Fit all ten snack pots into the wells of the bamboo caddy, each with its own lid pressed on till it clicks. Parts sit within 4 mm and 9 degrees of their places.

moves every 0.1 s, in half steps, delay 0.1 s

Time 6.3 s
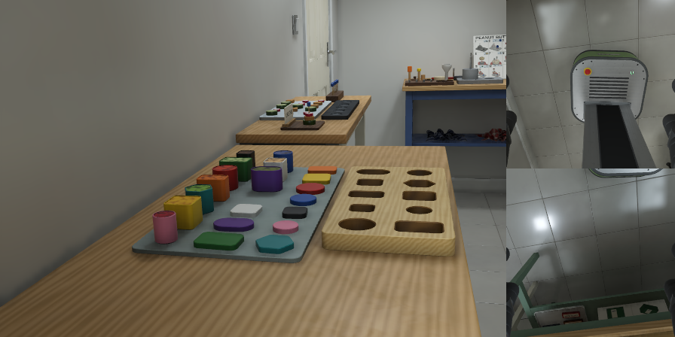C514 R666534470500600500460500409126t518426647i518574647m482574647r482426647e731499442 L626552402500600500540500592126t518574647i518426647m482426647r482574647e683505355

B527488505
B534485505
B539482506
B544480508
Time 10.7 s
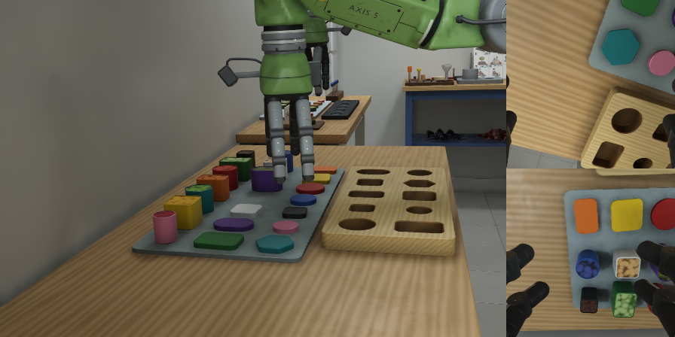C514 R525537567501600500473500404077t518449647i518543647m482543647r482457647e594498545 L508547436500600501490499599126t518574647i518426647m482426647r482574647e583502440

R434544525t500509500i500495500m500495500r500505500e467512511 L517494388497472500500e500510484
R446558520t500509500i500496500m500496500r500504500 L520492388497472500500
R460568516t500508500 L522492389500472500500
R475568510t500507500i500484498m500484498r500516498 L522494392500474500500
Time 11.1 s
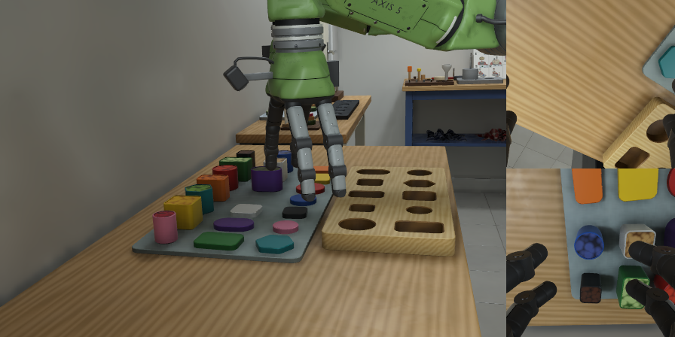C514 R512549571501600500473500404061t518460647i518538647m482538647r482462647e584501548 L512546412500600501469499595126t518574647i518426647m482426647r482574647e582502436

R488562505t500501500i500499500m500499500r500501500 L520494401497476500500
R496546502t500501500 L516496427497480500500
R502528501 L511496454498488499500
L507498480498494499500
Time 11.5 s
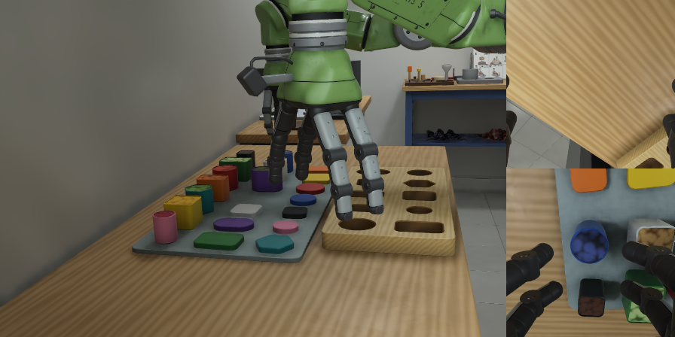C514 R510559572501600500473500404056t518463647i518535647m482535647r482465647e583505548 L514545396500600501456499590126t518574647i518426647m482426647r482574647e580501432

R503504500
R503500500
hold
hold
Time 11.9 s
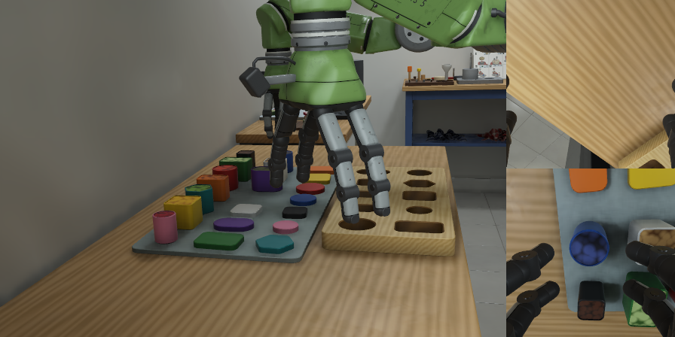C514 R510559572500600500473500404057t518463647i518536647m482536647r482464647e583506548 L515545395500600500455500589126t518574647i518426647m482426647r482574647e580501432

hold
L503498500
R504498501
L504498501
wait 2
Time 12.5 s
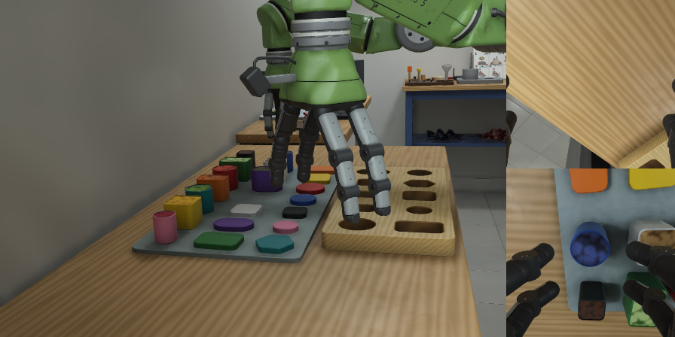C514 R510559572500600500473500404057t518463647i518536647m482536647r482464647e583506548 L515545395500600500455500589126t518574647i518426647m482426647r482574647e580501432

hold
R503504500 L503504500
R503516500e497530500 L503516500e498520499
R503530500e497546500 L502530501e498534499
R503536500e497544500 L502536501e498540499
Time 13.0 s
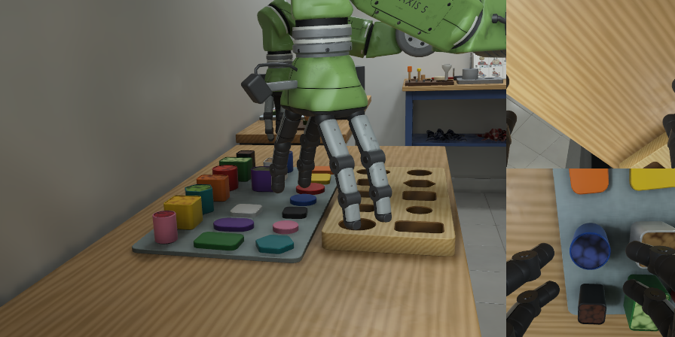C514 R511564572500600500473500404057t518463647i518536647m482536647r482464647e583511548 L515550395500600500455500589126t518574647i518426647m482426647r482574647e580505432

R500526500e497518500 L500526500e498530499
R502514501e499516502 L503514500
R503502500e500508500 Le502502501
Re500504500
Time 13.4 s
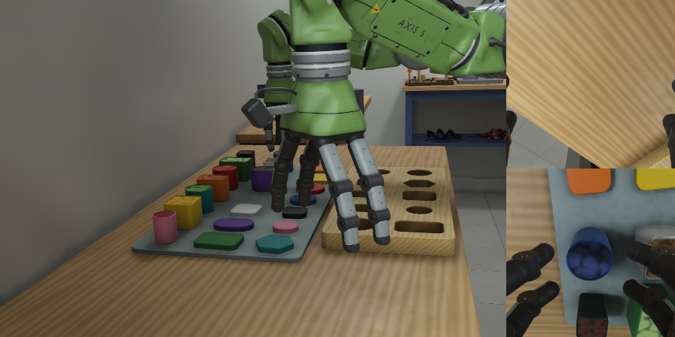C514 R511567572500600500473500404057t518463647i518536647m482536647r482464647e583515548 L515553395500600500455500589126t518574647i518426647m482426647r482574647e580510432

Re500498500 Le500496500
hold
R500500500t500502500i500498500m500498500r500502500 L500498500500498500500
R500516503t500508500i500492500m500492500r500508500 L500498500500478500500
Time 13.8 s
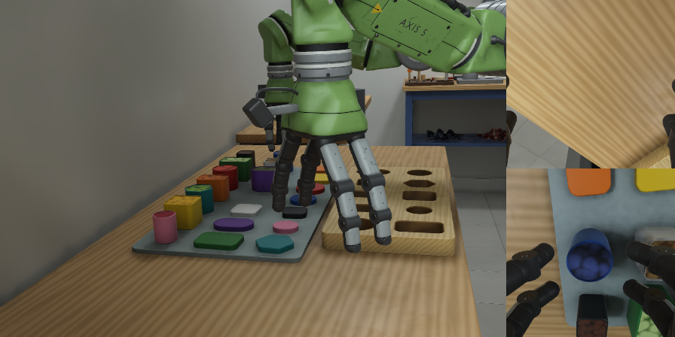C514 R510567572500600500473500404056t518464647i518536647m482536647r482464647e583515548 L515552395500600500453500588126t518574647i518426647m482426647r482574647e580509432

R500534503t500512500i500488500m500488500r500512500 L502500501500456500500
R502536501t500512500i500488500m500488500r500512500 L503500500500444500500
R502528501t500513500i500487500m500487500r500513500 L503498500499442502500
R503516500t500506500i500494500m500494500r500506500 L503498500500442500500
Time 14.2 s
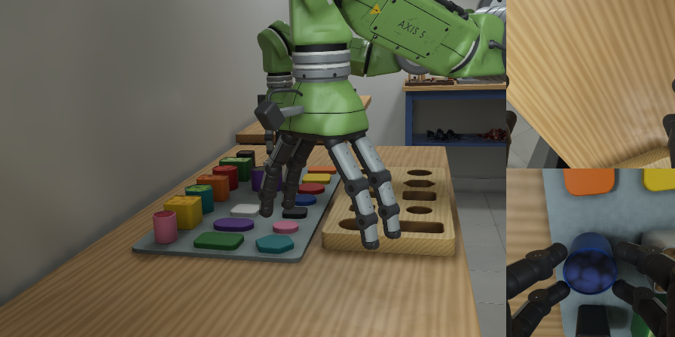C514 R510574572500600500473500404030t518477647i518524647m482524647r482476647e583518548 L515552395500600500425500566126t518574647i518426647m482426647r482574647e580511432

Rt500504499i500493498m500493498r500507498 L502498501500442500500e500500500
R503500500t500509496i500486495m500486495r500513495 L503498500500444500500
R504498501t500513494i500480492m500480492r500519492 L502500501500444500500e500500500
R515484495 L502500501500442500500
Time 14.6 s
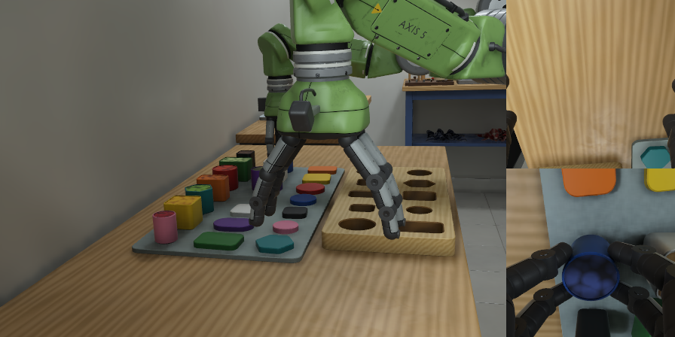C514 R510575572500600500473500404026t519479646i518521646m482522646r482479646e584518548 L515552395500600500404500528126t518574647i518426647m482426647r482574647e579512431

R533470483e511500496 L503498500500442500500e500498500
R561470468i500482493 L504498498500442500500
R586474455 L503498500500442500500
R600482449 L503498500500442500500
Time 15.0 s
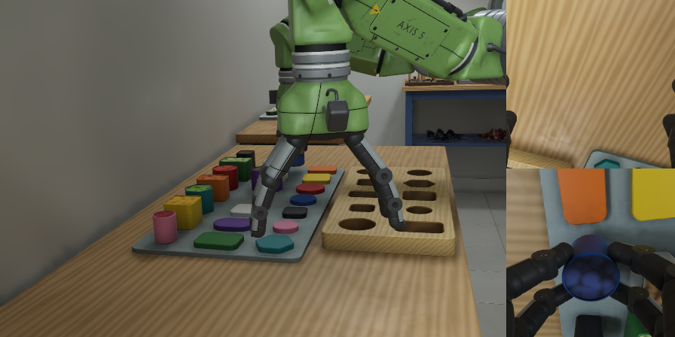C514 R522569566500600500473500404026t519479646i518521646m482521646r482479646e595520544 L515552395500600500401500485126t518574647i518426647m482426647r482574647e579512431

R600486449e550508482 L504498501500442500500e500496500
R598492450e539512486 L502498501500442500500e503490503
R600498449 L499500502500444500500
R603500448 L502500501500442500500e500502500
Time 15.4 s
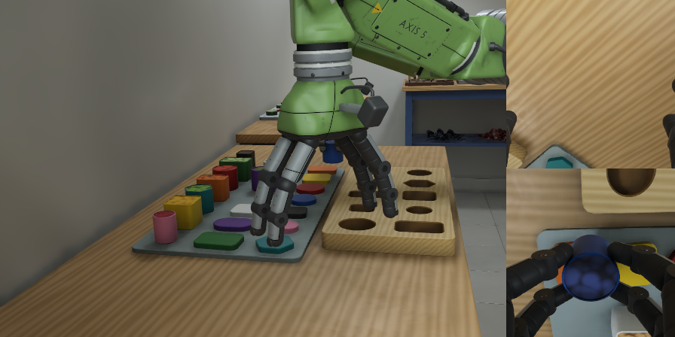C514 R546567554499600500473500404026t519479646i518521646m482521646r482479646e616524537 L515553395500600500420500440126t518574647i518426647m482426647r482574647e579512431

R601498447 L503498500499442502500
R601500447e554498489 L503498500499442502500e502498501
R600502449 L503500500500444500500
R597502452 L502498501500444500500e500498500
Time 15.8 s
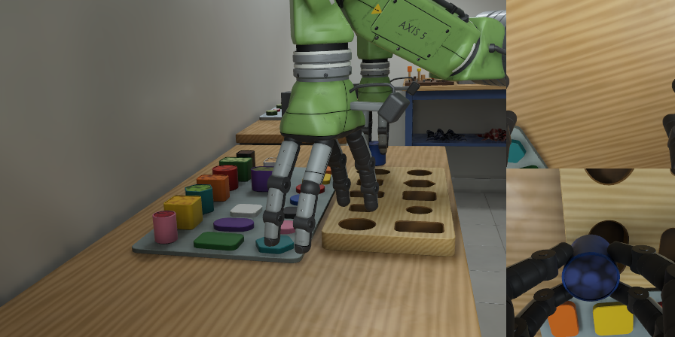C514 R564567544500600501473500404026t519479646i518521646m482521646r482479646e637526533 L515553395500600500448500414126t518574647i518426647m482426647r482574647e579512431

R592502455 L502496501500444500500
R570502465e576472510 L502500501500464500500e502494501
R544502477e549480511
R522502490 L502500501500498500500
